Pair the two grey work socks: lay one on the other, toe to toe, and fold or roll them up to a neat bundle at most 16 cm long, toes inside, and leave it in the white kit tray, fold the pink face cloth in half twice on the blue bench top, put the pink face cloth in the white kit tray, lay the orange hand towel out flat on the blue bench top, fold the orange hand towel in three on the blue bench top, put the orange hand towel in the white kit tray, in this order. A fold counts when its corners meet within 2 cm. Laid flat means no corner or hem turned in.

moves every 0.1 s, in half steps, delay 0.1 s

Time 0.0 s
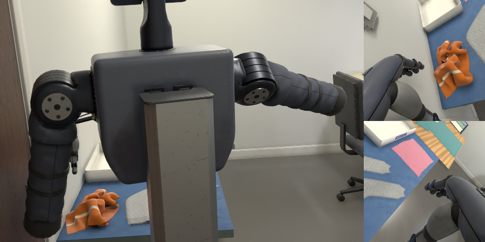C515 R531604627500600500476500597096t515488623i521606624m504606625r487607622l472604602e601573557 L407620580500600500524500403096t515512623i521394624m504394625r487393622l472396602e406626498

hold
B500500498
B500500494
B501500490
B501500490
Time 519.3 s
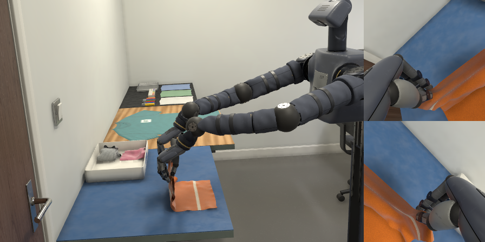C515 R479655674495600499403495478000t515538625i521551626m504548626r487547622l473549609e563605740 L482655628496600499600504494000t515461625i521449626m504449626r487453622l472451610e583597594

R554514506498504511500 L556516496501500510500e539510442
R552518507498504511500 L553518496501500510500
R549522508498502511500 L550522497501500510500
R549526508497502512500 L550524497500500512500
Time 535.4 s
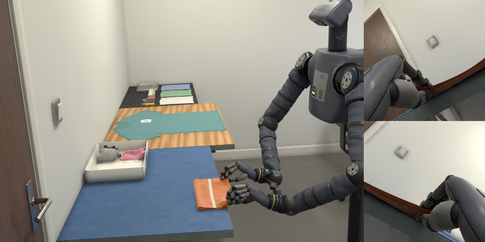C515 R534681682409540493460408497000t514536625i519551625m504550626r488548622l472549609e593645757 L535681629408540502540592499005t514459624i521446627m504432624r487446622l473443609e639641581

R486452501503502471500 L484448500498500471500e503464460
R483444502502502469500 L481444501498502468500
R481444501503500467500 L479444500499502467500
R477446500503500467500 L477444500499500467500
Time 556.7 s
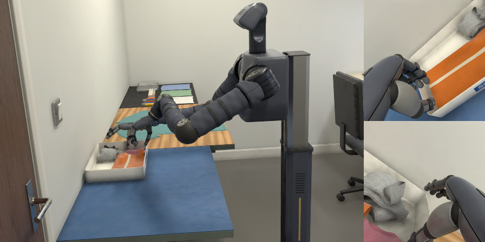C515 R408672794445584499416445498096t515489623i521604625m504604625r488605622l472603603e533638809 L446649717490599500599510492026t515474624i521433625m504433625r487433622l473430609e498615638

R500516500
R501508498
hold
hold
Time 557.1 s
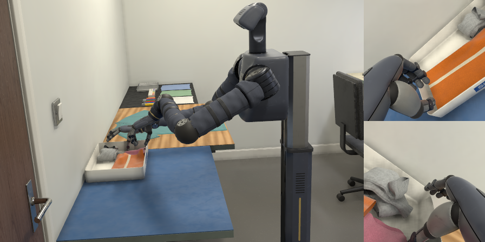C515 R408674794446584498416446498096t515489623i521604625m504604625r488605622l472603603e533638809 L446649717490599500599510492026t515474624i521433625m504433625r487433622l473430609e498615638

R500500500
hold
R500502500
hold
R500504500
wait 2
R500504500
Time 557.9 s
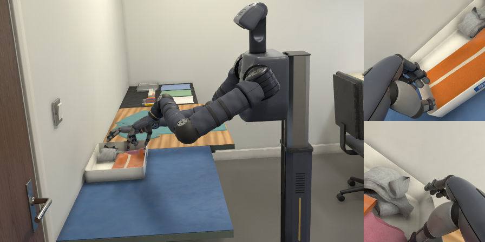C515 R408675794446584498416446498096t515490623i521604625m504604625r488605622l472603603e533638809 L446649717490599501599510492026t515474624i521433625m504433625r487433622l473430609e498615638

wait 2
Rt501500500
R499504502
hold
R500504500t501500499
hold
R496504500t500498499
R492502498t500496498
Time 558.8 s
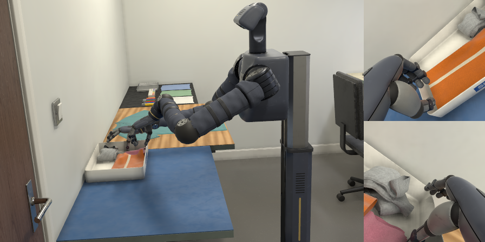C515 R408675794446584498416446498096t516490623i521604625m504604625r488605622l472603603e532638808 L446649717490599501599510492026t515474624i521433625m504433625r487433622l473430609e498615638

R490502497t500496498
R489504498t500497499
R489504498
R488502497
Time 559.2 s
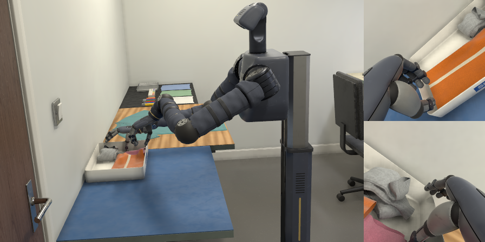C515 R406675793446584499416446498096t514485621i521604625m504604625r488605622l472603603e530637807 L446649717490599501599510492026t515474624i521433625m504433625r487433622l473430609e498615638

R488504497
R489504498
R495504497
R497504498
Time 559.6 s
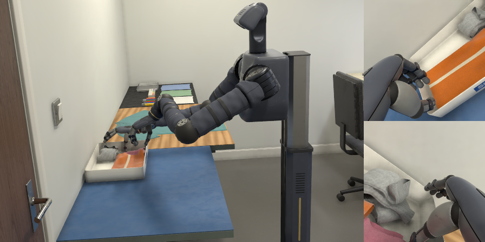C515 R404675793446584499416446498096t514485621i521604625m504604625r488605622l472603603e528636807 L446649717490599501599510492026t515474624i521433625m504433625r487433622l473430609e498615638

hold
hold
R500496500t501508502i500494501m500495500r500496500l500497502
R502490501500502500500t501517503i500486501m500488500r500489500l500491504
R502484501t501517503i500487500m500488500r500489500l500491504
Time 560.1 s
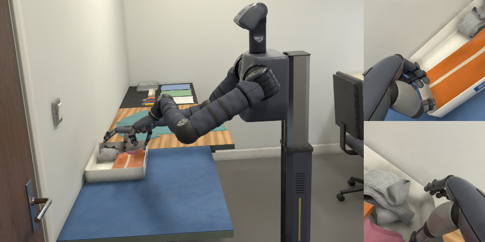C515 R404674793446584499416446498092t515492622i521597626m504599625r488600622l472599605e529636807 L446649717490599500599510492026t515474624i521433625m504433625r487433622l473430609e498615638

R502480497500500500500i500490500m500488500r500489500l500493503
R503480499501498498500i500490499m500488500r500489500l500491502
R503482499502496497500t500502498i500488500m500488500r500489500l500485502
R504486500502494497500t499509499i500488500m500488500r500489500l500484501
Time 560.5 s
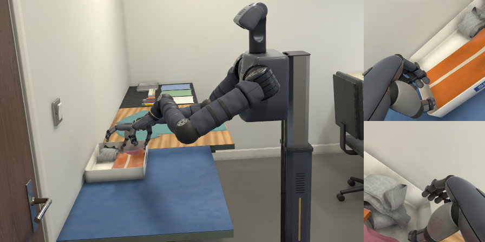C515 R405670793448585499415448497064t515504624i521582625m504584625r488585622l472586609e529635809 L446649717490599501599510492026t515474624i521433625m504433625r487433622l473430609e498615638

R505488499501490494500t500511500i500488500m500488500r500488500l500487500
R505490499502488492500t500512500i500488500m500488500r500488500l500488500
R505490499502488492500t500511500i500489500m500488500r500488500l500495500
R506490497502488492500t500510500i500495500m500495500r500494500l500495500
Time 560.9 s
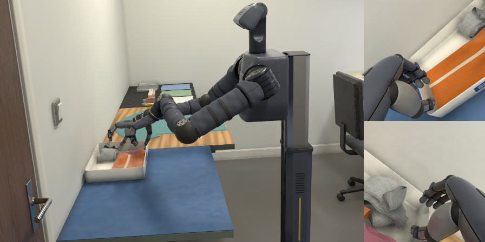C515 R406668792452588497413452489036t515517624i521568625m504569625r488571622l472570609e527628816 L446649717490599501599510492026t515474624i521433625m504433625r487433622l473430609e498615638

R505490499502488492500t500511500i500497500m500496500r500494500l501497500
R505490499502488492500t500501500i500498500m500499500
R507490500502488492500t500506499i500494499m500496499
R506490497502488492500t500502500i500499500m500499500
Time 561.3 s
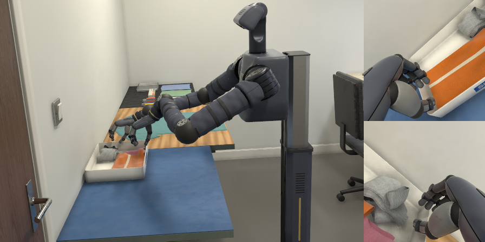C515 R407666792458590494412458480025t515524624i521564625m504565625r488565622l473567609e525620821 L446649717490599500599510492026t515474624i521433625m504433625r487433622l473430609e498615638

R506490497502488492500t500509498i500497499m500498499
R508492498503488490500t500502500i500503500m500501500
R507492500503488490500t500504499i500499500m500499500e486462513
R506492497504484489500t501508498i500496499m500498500e486466508
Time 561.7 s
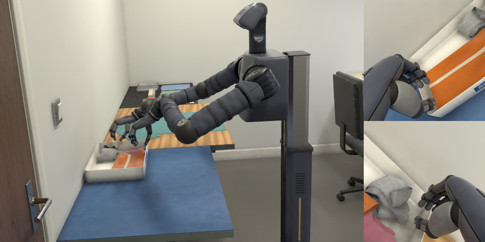C515 R409665791465593493411464471019t515530624i521563625m504564625r488565622l473567609e522613824 L446649717490599500599510492026t515474624i521433625m504433625r487433622l473430609e498615638

R508494498506480490500t500501500i500500501m500501500
R510500494509476489500t500497501i500503500
R507500495511474490500t499494502i500504501m500502501
R509500493511472490500
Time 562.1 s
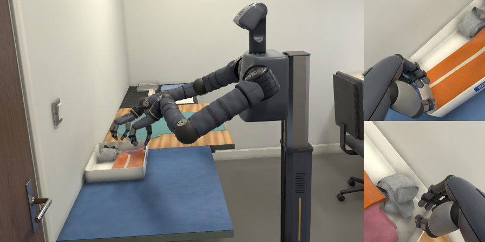C515 R411664791473596494415474454019t515530624i521564625m504565625r488565622l473567609e520610823 L446649717490599500599510492026t515474624i521433625m504433625r487433622l473430609e498615638

R507500495512474488500
R507500495510474487500
R507500495509474489500
R507502495508478491500
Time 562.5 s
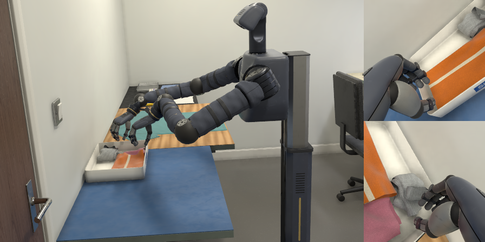C515 R413664790483598497425485436021t515529624i521564625m504565626r488565622l473567609e515608819 L446649717490599500599510492026t515474624i521433625m504433625r487433622l473430609e498615638

R506502497507482492500
R504498498505490496500
hold
R502500501
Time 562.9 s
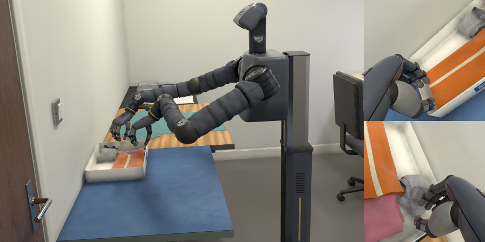C515 R414665789486599499430490429021t515529624i521564625m504565626r488565622l473567609e513608817 L446649717490599501599510492026t515474624i521433625m504433625r487433622l473430609e498615638

hold
R502504501
R502516501502494501500
R502530504505490503500
R502540504507488504500
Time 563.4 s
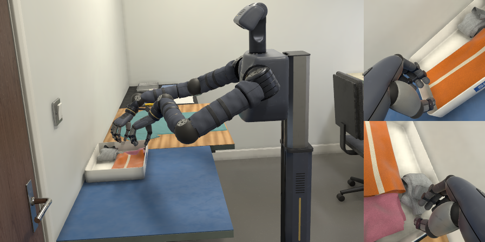C515 R415668790485599500433490427021t515529624i521564625m504565626r488565622l473567609e513609816 L446649717490599501599510492026t515474624i521433625m504433625r487433622l473430609e498615638

R502540504507486504500
R504538505506488501500
R503532502503490502500
R502524501
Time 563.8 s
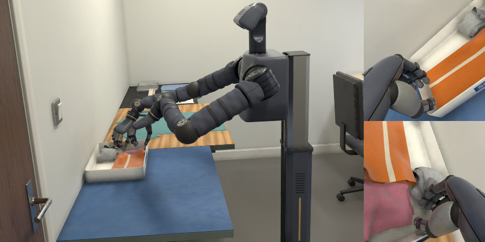C515 R415676791483599503440492420021t515529624i521564625m504565626r488565622l473567609e512613812 L446649717490599500599510492026t515474624i521433625m504433625r487433622l473430609e498615638

R502520501502498501500
R500518500
R500516500
R500510500
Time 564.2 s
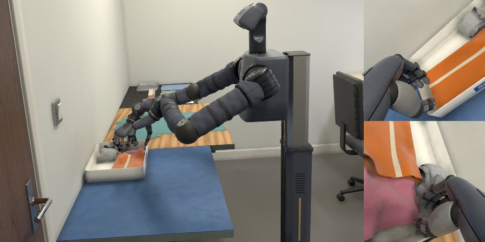C515 R415681791483598503441492420021t515529624i521564625m504565626r488565622l473567609e511614810 L446649717490599500599510492026t515474624i521433625m504433625r487433622l473430609e498615638

R500502500
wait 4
R500500500
R498502499
R499504497
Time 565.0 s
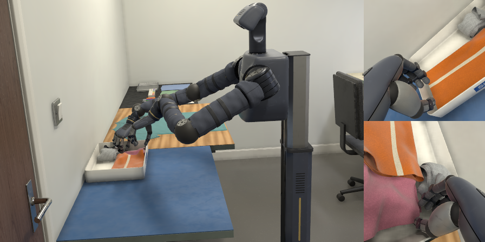C515 R415681791483598503441492420021t515529624i521564625m504565626r488565622l473567609e511615810 L446649717490599500599510492026t515474624i521433625m504433625r487433622l473430609e498615638

R499504497
hold
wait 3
R500502500
R500504500
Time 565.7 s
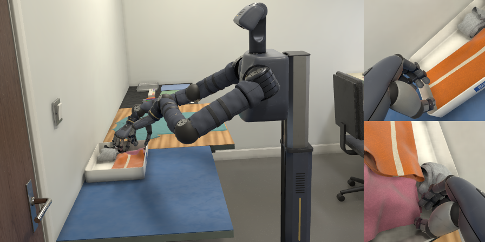C515 R415682791483598503441492420021t515529624i521564625m504565626r488565622l473567609e511615809 L446649717490599500599510492026t515474624i521433625m504433625r487433622l473430609e498615638

R500504500
R500506500
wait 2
Rt501500500
hold
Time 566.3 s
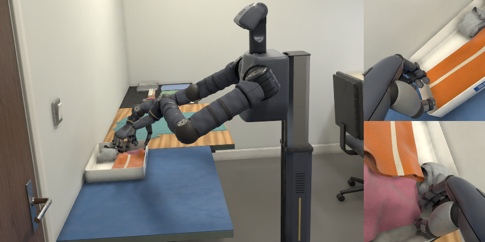C515 R415682791483598503441492420020t515529624i521564625m504565626r488565622l473567609e511615809 L446649717490599501599510492026t515474624i521433625m504433625r487433622l473430609e498615638

hold
R499506502500502500500t501505500i500495500m500494500r500494500l500495500
R499506502500504500500t500504500
R498506503498506499500i500494500m500494500r500494500l500495500
Rt500503501l500496500
R498504503499504502500t500499500i500499499r500497500l500496500
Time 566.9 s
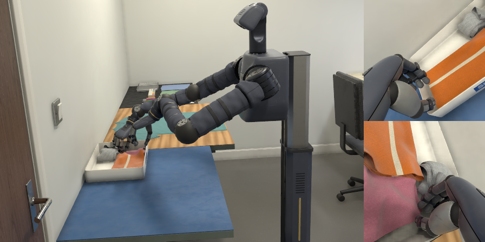C515 R415682791483599504438492422010t515534624i521559626m504559626r488559622l473562609e511615809 L446649717490599501599510492026t515474624i521433625m504433625r487433622l473430609e498615638

R498506503499506502500t502512496i500493497m500495498r500494500l500493500
Rt503524490i499486495m500492496r500493500l500493500
Rt503524490i499486495m500492496
Rt502517492i499489496m500495498
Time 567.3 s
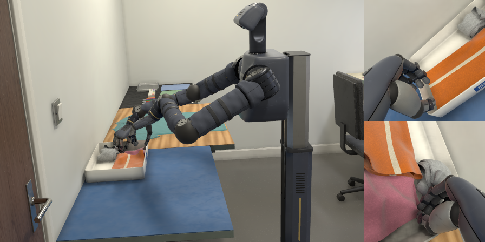C515 R414683791483598503436491424000t515543621i521554624m504552623r488553622l472554609e511615809 L446649717490599500599510492026t515474624i521433625m504433625r487433622l473430609e498615638

Rt503511495i499490496m500498500
Rt502506498i500492497m500499500r500499500l500499500
Rt502502500i500494498
Rt502499501i500496499m500500501r500499500l500499500
Rt501497501i500497499m500501501l500499500
Rt501496502i500499500r500499500
Rt501495502i500500501
R502500501
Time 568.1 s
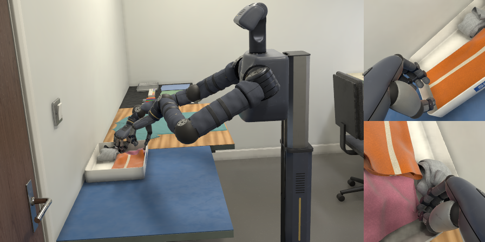C515 R414682791482598503436491424000t514543622i521553624m504553624r488550622l472552609e511615809 L446649717490599501599510492026t515474624i521433625m504433625r487433622l473430609e498615638

R502498501t501495502
R500496500m500500501r500499500l500499500
R500494500
R500494500
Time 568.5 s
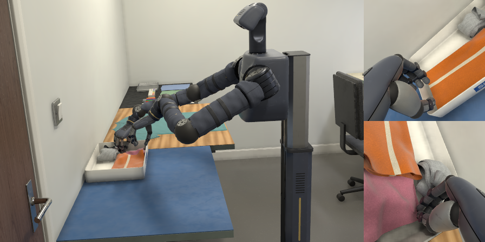C515 R414682791483598504436491424000t515540623i521553625m504553625r488549622l472551609e512615810 L446649717490599500599510492026t515474624i521433625m504433625r487433622l473430609e498615638

R500494500r500499500l500499500
hold
Rt500498501i500504500m500504500r500509500l500507500
hold
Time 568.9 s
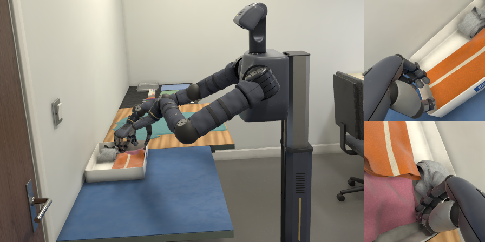C515 R414681791483598504436491424000t515539624i521553625m504553625r488548622l472550609e512615811 L446649717490599500599510492026t515474624i521433625m504433625r487433622l473430609e498615638

Rr500507500l500506500
Rr500503500l500505500
Rt500498500i500502500m500502500r500503500l500504500
Rt500494500i500507500m500507500r500507500l500507500
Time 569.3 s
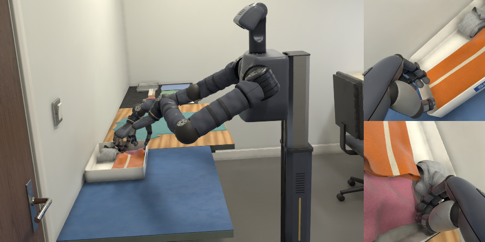C515 R414681791483598503436491424005t515537625i521557625m504557625r488557622l472558609e512615811 L446649717490599500599510492026t515474624i521433625m504433625r487433622l473430609e498615638

Ri500506500m500506500l500507500
Rl500505500
hold
hold
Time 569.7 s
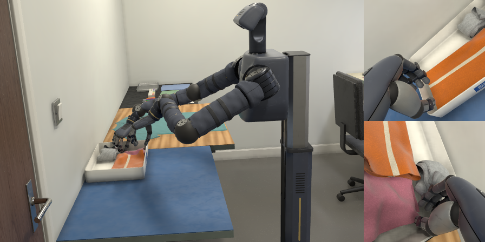C515 R414681791482598503436491424017t515531625i521563625m504563625r488564622l472566609e512615811 L446649717490599500599510492026t515474624i521433625m504433625r487433622l473430609e498615638

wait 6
R500488500
R500476500498502499500
R500470500
R500470500499502497500
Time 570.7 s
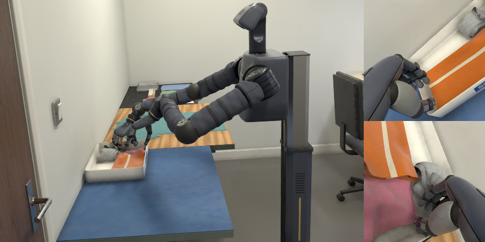C515 R414678791483598503435491424017t515531625i521563625m504563625r488564622l472566609e513613813 L446649717490599501599510492026t515474624i521433625m504433625r487433622l473430609e498615638

R499464497496504495500
R499456495493508496500
R497454494495508497500
R499458495495508497500
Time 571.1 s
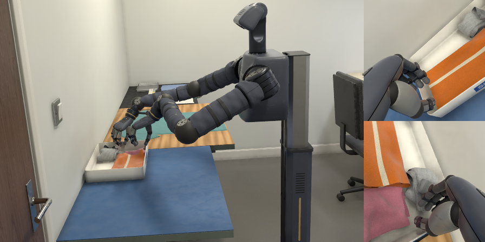C515 R414669791485599500432490427017t515531625i521563625m504563625r488564622l472566609e513610815 L446649717490599501599510492026t515474624i521433625m504433625r487433622l473430609e498615638

R499476497
hold
hold
hold
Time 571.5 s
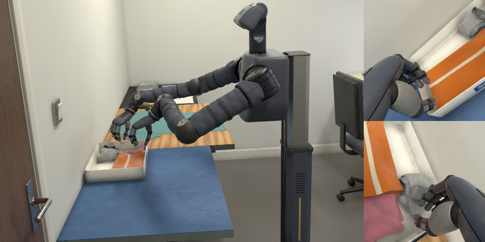C515 R414665790487599499430490429017t515531625i521563625m504563625r488564622l472566609e513609816 L446649717490599501599510492026t515474624i521433625m504433625r487433622l473430609e498615638

R500500500496506502500
R499502502494514506500
R497506505492522509500
R496508507488526512500
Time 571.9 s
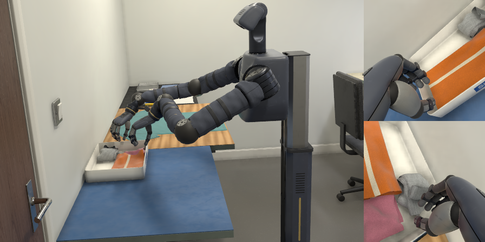C515 R413665790484599497425486435017t515531625i521563625m504563625r488564622l472566609e516610819 L446649717490599501599510492026t515474624i521433625m504433625r487433622l473430609e498615638

R495508504488528512500
R495508504488530512500e523502520
R497508505487530514500
R497508505487530514500
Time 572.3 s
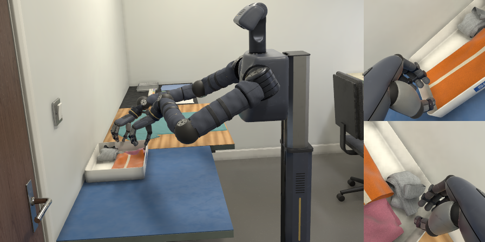C515 R412667791474596493415474455017t515531625i521563625m504563625r488564622l472566609e521612823 L446649717490599501599510492026t515474624i521433625m504433625r487433622l473430609e498615638

R496510502488528512500
R496510502490526513500
R497506501491522511500
R498504499491518507500
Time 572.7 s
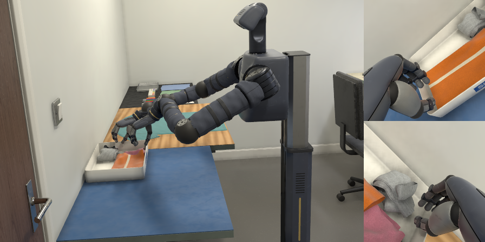C515 R411669792463593492411462475017t515531625i521563625m504563625r488564622l472566609e525616823 L446649717490599500599510492026t515474624i521433625m504433625r487433622l473430609e498615638

R498502503495510504500
hold
hold
hold
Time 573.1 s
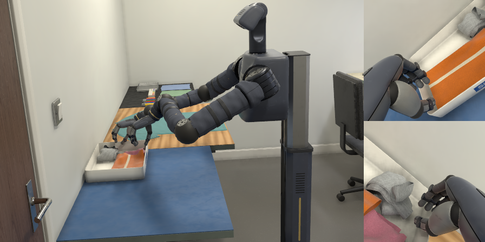C515 R410669792460591491411459482017t515531625i521563625m504563625r488564622l472566609e526619823 L446649717490599500599510492026t515474624i521433625m504433625r487433622l473430609e498615638

R507494500501492498500 L492504482500506500500
R512486503501482498500 L482508464501510503500
R514482508501478498500 L476510454501512503500
R516484509502478497500e502472517 L475512451501514503500
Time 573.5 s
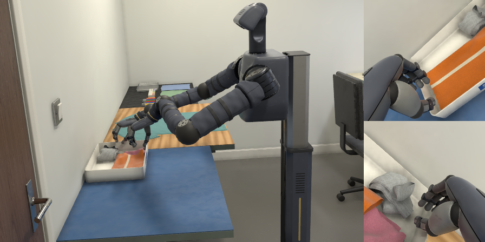C515 R412667793462592489412460474017t515531625i521563625m504563625r488564622l472566609e525611827 L444650712489599501598511487026t515474624i521433625m504433625r487433622l473430609e500615631

R517482510502478497500e509502508 L474512450501516503500
R520482509502472497500e513518501 L471514443502518504500
R523480511501464498500 L465518433502520504500
R527484509501460498500 L463524432501520503500
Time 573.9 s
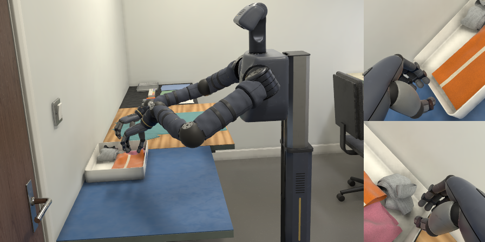C515 R416664795467593483418463456017t515531625i521563625m504563625r488564622l472566609e528613827 L437653701487599503596513474026t515474624i521433625m504433625r487433622l473430609e505614619

R529488510502460497500 L467526437502520501500
R530492513502462497500 L472528442500520500500
R527492513501464498500 L472528444500520500500e511482469
R523496511501470498500 L477524456500516500500
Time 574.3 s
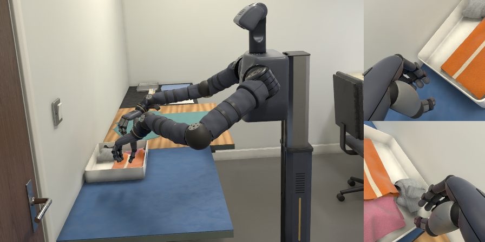C515 R423661797474594476434465434017t515531625i521563625m504563625r488564622l472566609e526614826 L430659687487599505590514460026t515474624i521433625m504433625r487433622l473430609e509611610

R517498507502476497500 L481518466502512501500
R510498503 L491510481
R504498500501496498500 L498502492500502500500
hold
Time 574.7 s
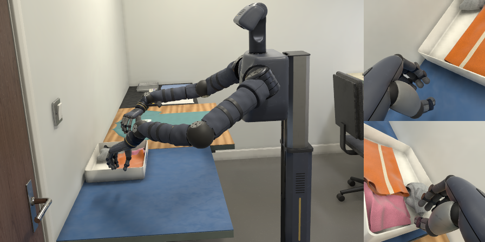C515 R426660798479594473444466425017t515531625i521563625m504563625r488564622l472566609e525613825 L427662681488599507587514453026t515474624i521433625m504433625r487433622l473430609e510610608

hold
hold
hold
R500500500 L502500520496494495500
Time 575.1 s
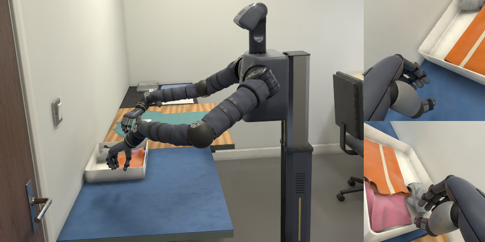C515 R426661798480594473444466424017t515531625i521563625m504563625r488564622l472566609e524613825 L427662681488599507587514453026t515474624i521433625m504433625r487433622l473430609e510610608

L505500542492488490500
L506500566486484487500
L506500580482480483500
L510498587481478482500
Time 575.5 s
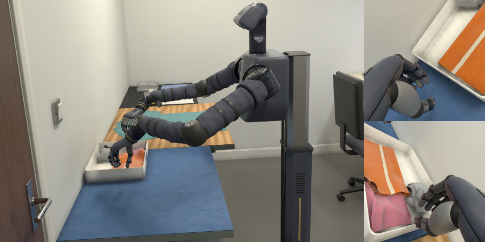C515 R426661798480594473444466425017t515531625i521563625m504563625r488564622l472566609e524613825 L429663693497600497593501463026t515474624i521433625m504433625r487433622l473430609e502611622

L510500587481476482500e454484610
L507504583482476483500
L508512574482478483500
L506532552486480485500
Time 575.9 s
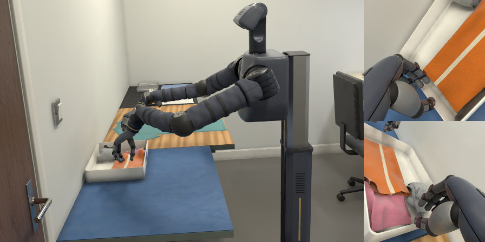C515 R426661798480594473444466425017t515531625i521563625m504563625r488564622l472566609e524613825 L431664711513598484597484481026t515474624i521433625m504433625r487433622l473430609e494608646

L502544529491482488500
L500548512495486493500
L499544506496490495500
L501536503497494498500
